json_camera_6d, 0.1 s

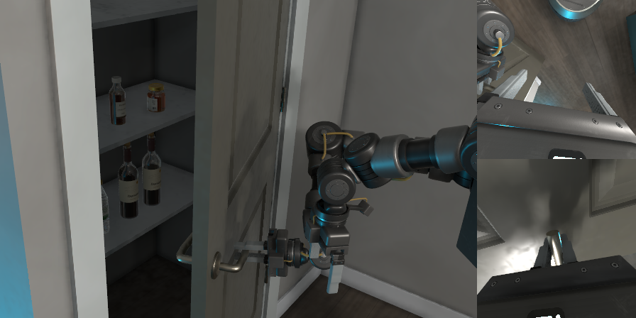R 2 229 1366, -99 -2 16, 4 92 38, 19. L 177 231 1148, -6 90 42, 18 42 -89, 110. Camera 1685, 5 -91 -42
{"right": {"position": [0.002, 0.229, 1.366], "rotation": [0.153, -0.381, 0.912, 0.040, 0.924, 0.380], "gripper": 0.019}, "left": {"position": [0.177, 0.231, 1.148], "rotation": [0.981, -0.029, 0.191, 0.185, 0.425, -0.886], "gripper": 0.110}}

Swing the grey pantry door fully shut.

{"right": {"position": [0.007, 0.233, 1.366], "rotation": [0.146, -0.399, 0.905, 0.053, 0.917, 0.396], "gripper": 0.000}, "left": {"position": [0.176, 0.232, 1.149], "rotation": [0.981, -0.030, 0.191, 0.185, 0.424, -0.887], "gripper": 0.110}}
